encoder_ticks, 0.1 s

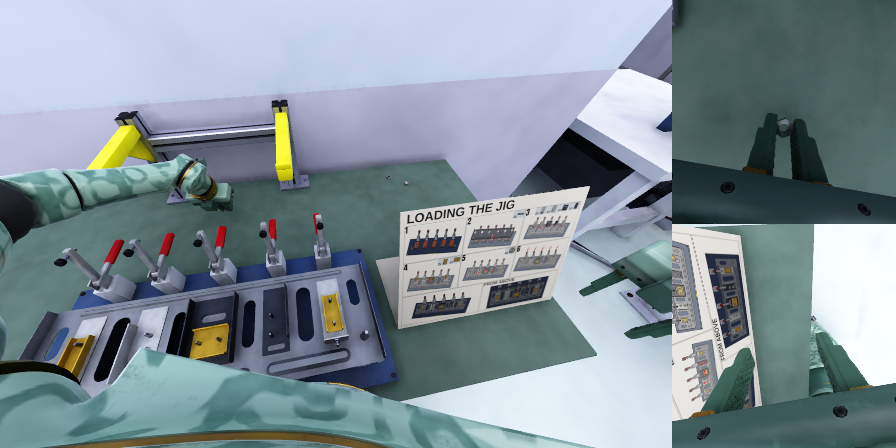R joints 83 92 -81 127 -125 105 61, 325 -414 214, -1 -1 -100, -86 -52 1, 62. L joints 77 58 -99 76 -123 54 26, 556 452 48, 34 8 -94, 22 -97 0, 15. Torso joints 361. Base. Head 10 52. Camera 133 13 590, 61 11 -79, 17 -98 0
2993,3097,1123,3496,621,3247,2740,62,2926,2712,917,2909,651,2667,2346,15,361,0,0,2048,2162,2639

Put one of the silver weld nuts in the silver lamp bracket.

2993,3097,1123,3496,620,3247,2740,62,2979,2805,917,3031,678,2709,2221,0,361,0,0,2048,2162,2639
